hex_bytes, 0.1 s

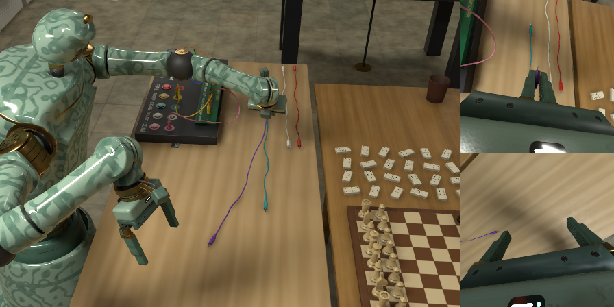R -146 848 817, 31 94 -15, -45 1 -89, 110. L 134 956 1483, 16 74 65, 98 -2 -22, 10. Base. Camera 1840, 0 60 80, 100 -1 0

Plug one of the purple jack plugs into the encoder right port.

8008008008008008000008AB73978284A6EF791FF5800800800
